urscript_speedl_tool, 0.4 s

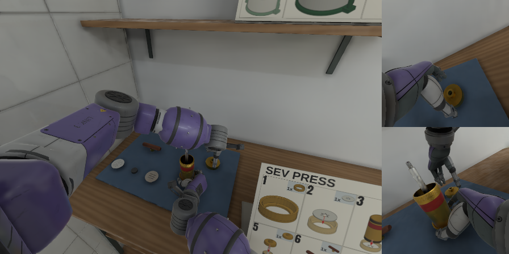R -13 546 400, -41 56 72, 87 0 49, 39, tips 15 11 124, 15 85 125, 7 45 62, -10 43 55. L 100 510 474, 0 100 0, -6 0 -100, 84, tips 15 3 125, 24 -96 125, 6 -97 125, -10 -41 66. Base. Camera 573, 0 59 80, 100 0 0

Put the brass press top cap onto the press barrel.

speedl(in_tool([0.000, 0.000, 0.000, 0.00, 0.00, 0.00]), a=5) # right
rq_move(190) # right
set_thumb([0.000, 0.000, 0.000]) # right
set_index([0.000, 0.000, 0.000]) # right
set_middle([0.000, 0.000, 0.000]) # right
set_ring([0.000, 0.000, 0.000]) # right
speedl(in_tool([0.000, -0.004, 0.029, 0.00, 0.00, 0.00]), a=5) # left
rq_move(54) # left
set_thumb([0.000, -0.010, 0.000]) # left
set_index([0.000, 0.013, 0.000]) # left
set_middle([0.000, 0.013, 0.000]) # left
set_ring([0.000, 0.000, 0.000]) # left
set_base([0.000, 0.000, 0.000])
